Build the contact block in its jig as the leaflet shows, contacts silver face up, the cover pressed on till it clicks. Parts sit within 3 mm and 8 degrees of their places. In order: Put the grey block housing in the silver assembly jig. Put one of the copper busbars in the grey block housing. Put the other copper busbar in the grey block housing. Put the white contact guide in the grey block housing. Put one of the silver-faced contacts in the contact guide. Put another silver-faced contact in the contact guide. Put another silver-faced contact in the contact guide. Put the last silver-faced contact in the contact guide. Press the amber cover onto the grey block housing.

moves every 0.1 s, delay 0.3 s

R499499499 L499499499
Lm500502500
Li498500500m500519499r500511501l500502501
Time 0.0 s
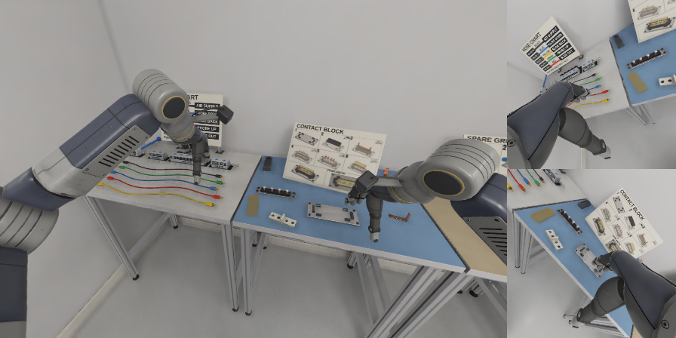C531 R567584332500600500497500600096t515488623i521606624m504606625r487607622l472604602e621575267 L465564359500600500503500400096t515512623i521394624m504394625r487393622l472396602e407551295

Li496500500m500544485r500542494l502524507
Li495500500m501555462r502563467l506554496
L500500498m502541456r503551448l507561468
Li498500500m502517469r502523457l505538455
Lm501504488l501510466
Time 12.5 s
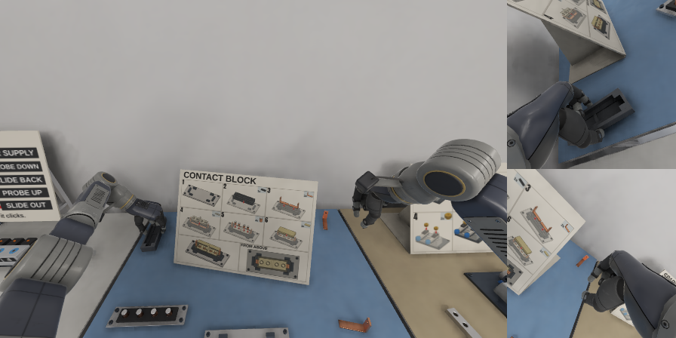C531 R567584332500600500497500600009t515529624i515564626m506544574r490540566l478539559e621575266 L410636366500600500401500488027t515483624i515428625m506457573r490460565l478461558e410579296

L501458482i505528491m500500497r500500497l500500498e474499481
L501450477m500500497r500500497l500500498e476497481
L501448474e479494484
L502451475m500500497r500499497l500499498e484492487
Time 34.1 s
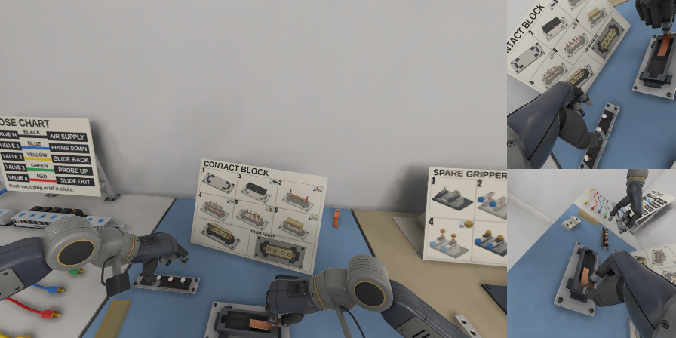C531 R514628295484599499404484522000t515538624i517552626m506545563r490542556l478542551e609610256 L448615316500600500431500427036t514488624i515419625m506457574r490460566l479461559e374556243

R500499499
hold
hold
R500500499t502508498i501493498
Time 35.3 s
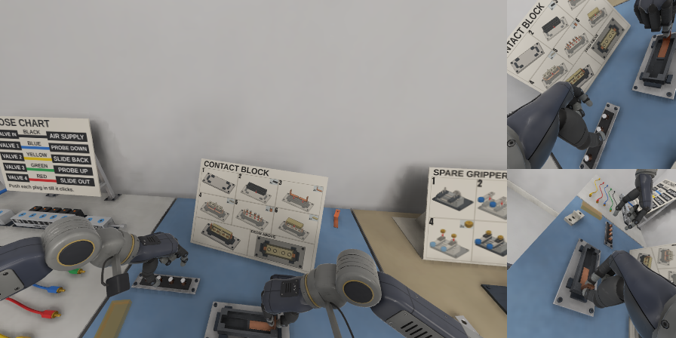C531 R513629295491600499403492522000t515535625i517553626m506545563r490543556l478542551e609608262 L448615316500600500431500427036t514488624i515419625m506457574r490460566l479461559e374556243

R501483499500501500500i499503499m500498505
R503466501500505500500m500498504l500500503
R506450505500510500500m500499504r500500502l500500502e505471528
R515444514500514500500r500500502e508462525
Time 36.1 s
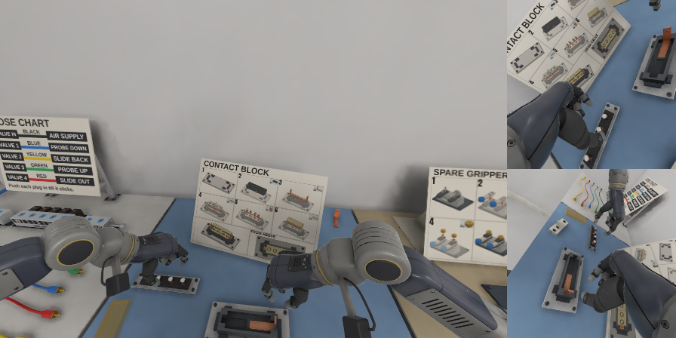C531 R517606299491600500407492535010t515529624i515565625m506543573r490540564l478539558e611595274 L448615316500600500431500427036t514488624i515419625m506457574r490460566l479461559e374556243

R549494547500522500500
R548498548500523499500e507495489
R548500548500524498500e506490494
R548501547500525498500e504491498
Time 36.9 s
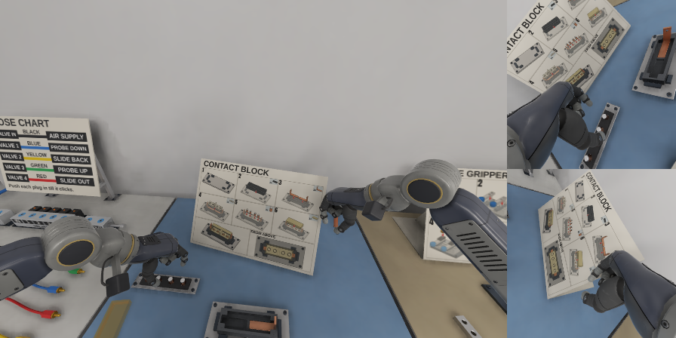C531 R555593337493600504448493585010t515529624i515565625m506543574r490540566l479539559e619585267 L448615316500600500431500427036t514488624i515419625m506457574r490460566l479461559e374556243

R539501554499524498500
R531503558499523498500
R521509560499522498500
R511529550499520498500e475496532
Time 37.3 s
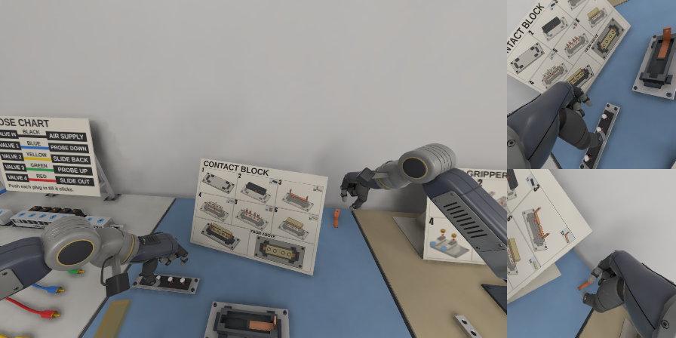C531 R575593359496600504481495598010t515529624i515565625m506543574r490540566l479539559e618579272 L448615316500600500431500427036t514488624i515419625m506457574r490460566l479461559e374556243

R503549534499519498500e479509521
R501559519500517498500e484519512
R500557508500514499500
R499541502500508499500
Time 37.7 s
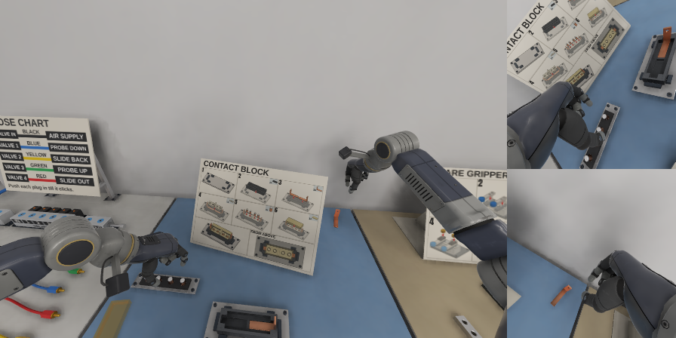C531 R585599383498600501514499599010t515529624i515565625m506543574r490540566l479539559e609573287 L448615316500600500431500427036t514488624i515419625m506457574r490460566l479461559e374556243

R498523500500504499500
R498509499
hold
hold
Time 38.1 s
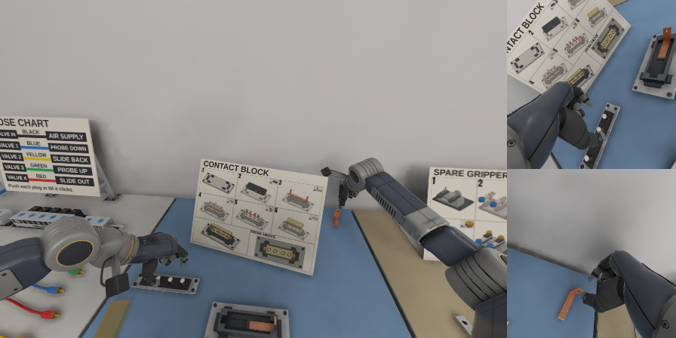C531 R586622389500600500534500594010t515529624i515565625m506543574r490540566l479539559e603582290 L448615316500600500431500427036t514488624i515419625m506457574r490460566l479461559e374556243

R501505499t500504500i500497500
R501511498
R501513498t500504500i501496500
R501512498t500504500i501496500
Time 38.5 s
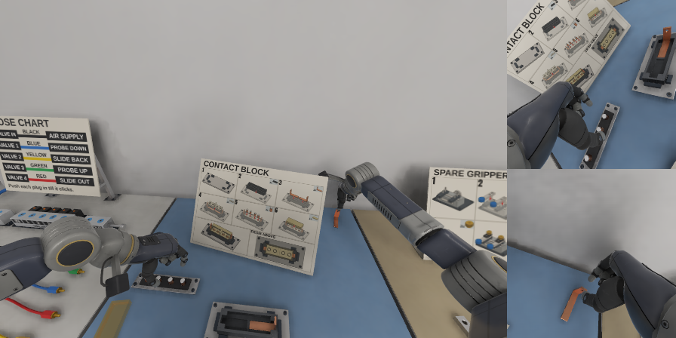C531 R586624389500600500535500594010t515529624i515565625m506543574r490540566l479539559e603583290 L448615316500600500431500427036t514488624i515419625m506457574r490460566l479461559e374556243

R500510499t500504500
R500508499t500504500i500496500
R500505499t500504500i500496500
R500502499t500504500i500496500
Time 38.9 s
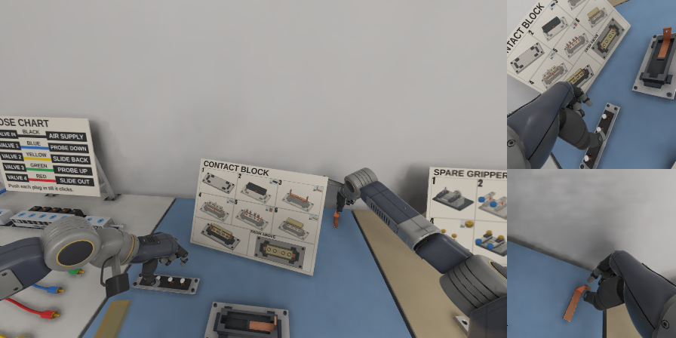C531 R586629389500600500535500594003t515533624i516560625m506543574r490540566l479539559e603586289 L448615316500600500431500427036t514488624i515419625m506457574r490460566l479461559e374556243

R500501499t499504500i500496500
R500500499t500502500i501496500
Ri500498499
Rt501506498i501494498m500500499r500500499l500500499
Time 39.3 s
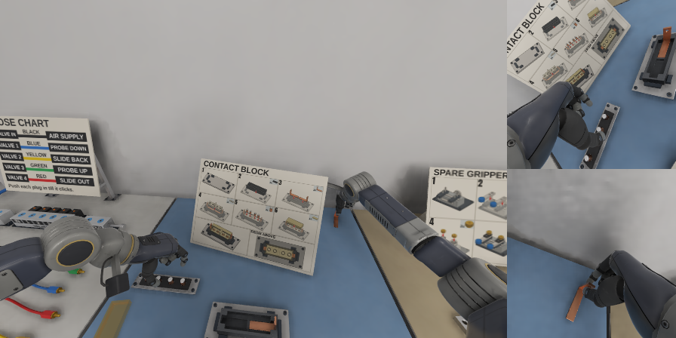C531 R586632389500600500535500594000t515538624i516556625m506543574r490540566l479539559e602587289 L448615316500600500431500427036t514488624i515419625m506457574r490460566l479461559e374556243

Rt501510496i501492496m500500497r500500497l500500497
Rl501500497
R500496499i502491497m500500497r500500497
R502490498m500500497r500500497l501501498
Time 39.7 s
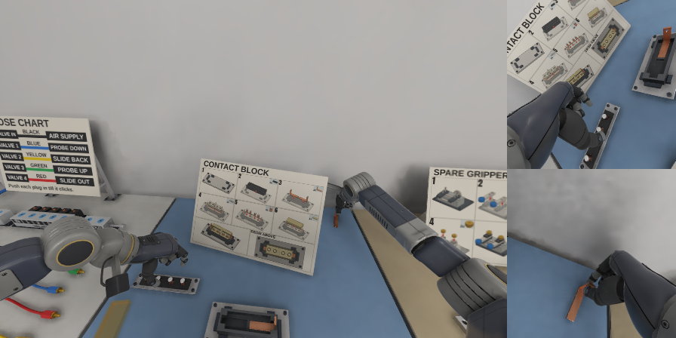C531 R586632389500600500535500594000t515539624i516555625m506544574r490540565l479539559e602587289 L448615316500600500431500427036t514488624i515419625m506457574r490460566l479461559e374556243

R508480494m500500497l500500498e507490498
R515471490i501491497m500500497r500500497l500500498e513486492
R520462483m500500497r500501497l500500498e517484488
R520455477
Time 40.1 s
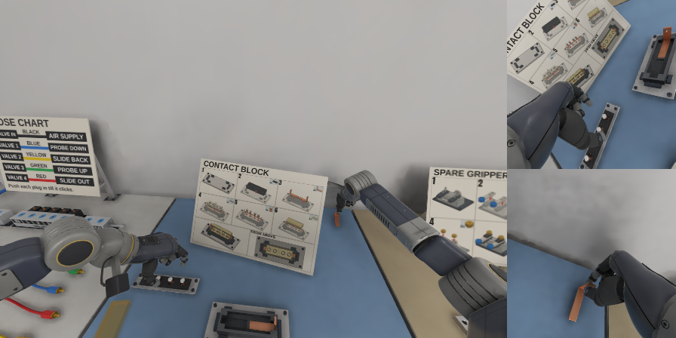C531 R587630388500600500535500594000t515540624i517554625m506544569r490540561l479540556e603587289 L448615316500600500431500427036t514488624i515419625m506457574r490460566l479461559e374556243

R503452474m500500497r500501498l500501498
R483456475
R478472481
R483489488m500501498r500501498l500501499
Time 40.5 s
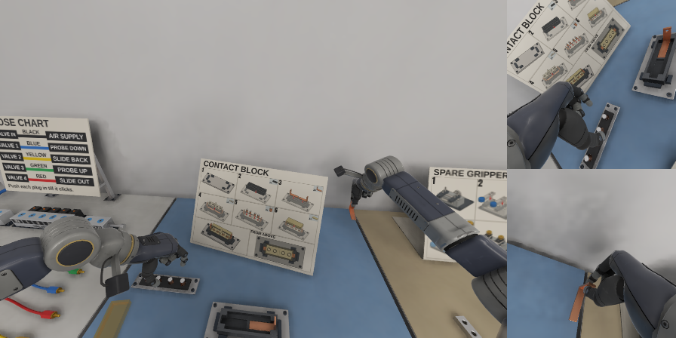C531 R594613381500600500535500594000t515540624i517554625m506544566r490541558l479540553e610580284 L448615316500600500431500427036t514488624i515419625m506457574r490460566l479461559e374556243

R491498494e500497501
hold
R500499499
hold
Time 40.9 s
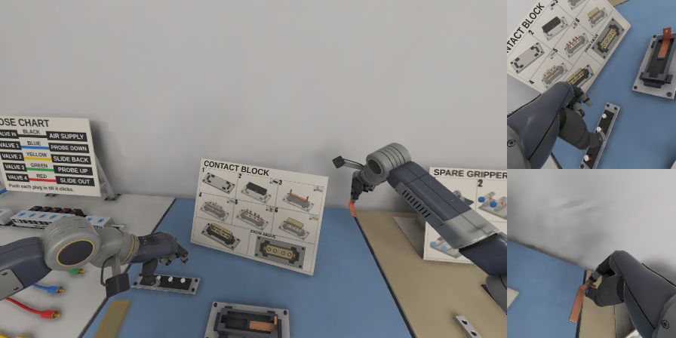C531 R587603374500600500535500594000t515540624i517554625m506544563r490542557l478541552e612576282 L448615316500600500431500427036t514488624i515419625m506457574r490460566l479461559e374556243

hold
hold
B496499501
B485496505
Rt502509497r500501500 B470492511
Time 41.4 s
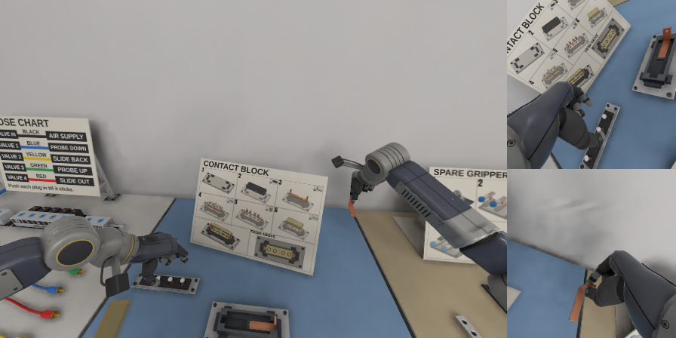C531 R587603374500600500535500594000t515540624i517554625m506545563r490542556l478541551e612575282 L448615316500600500431500427036t514488624i515419625m506457574r490460566l479461559e374556243

B457488515
B450486518
B449486518
B455488516
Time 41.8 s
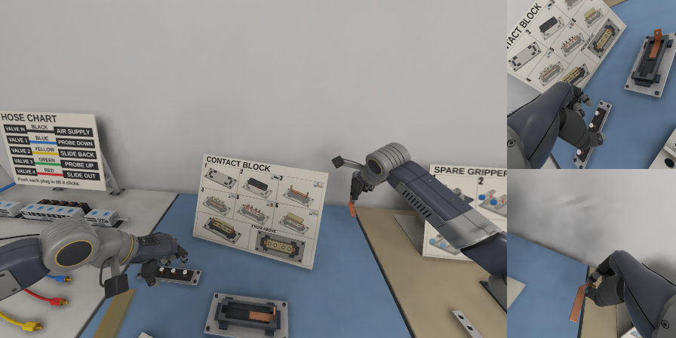C532 R587603372500600499535501594000t515539624i517554625m506545563r490542556l478541551e613575281 L448615314500600499431500427036t514488624i515419625m506457574r490460566l479461559e374555243

B466491512
B480495507
hold
hold
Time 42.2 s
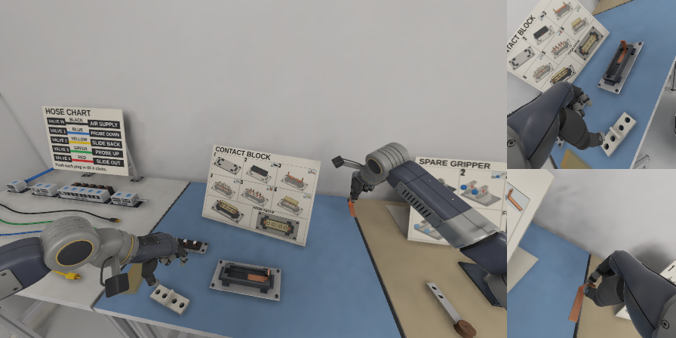C531 R587602375500600500535500594000t515539624i517554625m506545563r490543556l478541551e612576285 L448615317500600501431500427036t514488624i515419625m506457574r490460566l479461559e373556247

hold
hold
hold
hold
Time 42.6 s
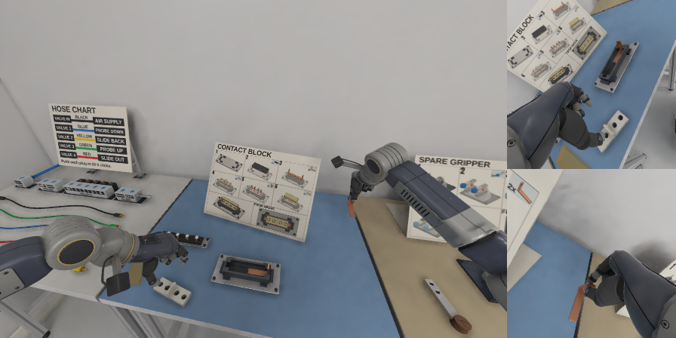C531 R587603374500600500535500594000t515539624i517554625m506545563r490543556l478541551e612575282 L448615316500600500431500427036t514488624i515419625m506457574r490460566l479461559e374556243

hold
hold
hold
hold
